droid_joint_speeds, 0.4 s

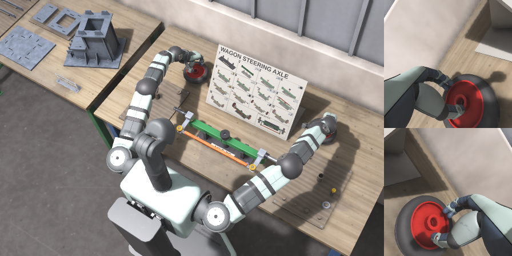R joints 109 28 29 49 17 -26 -49, 704 -337 60, 0 0 -100, 99 16 0, 41, tips 13 13 104, 20 66 105, 6 67 105, -8 34 55. L joints 108 14 -13 43 -26 -28 -6, 710 323 62, -1 -1 -100, -98 19 1, 41, tips 12 -13 105, 20 -66 106, 5 -66 106, -8 -34 55. Torso joints 705. Base. Camera -306 -552 1743, 37 36 -86, 55 -83 -11

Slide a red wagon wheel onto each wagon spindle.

[-0.08, -0.01, 0.02, 0.03, -0.06, 0.08, 0.01, 0.48, 0.000, 0.000, 0.000, 0.000, 0.000, 0.000, 0.000, 0.000, 0.000, 0.000, 0.000, 0.000, -0.06, 0.00, -0.03, 0.08, 0.03, 0.14, -0.03, 0.50, 0.000, 0.000, 0.000, 0.000, 0.000, 0.000, 0.000, 0.000, 0.000, 0.000, 0.000, 0.000, 0.000, 0.000, 0.000, 0.000]
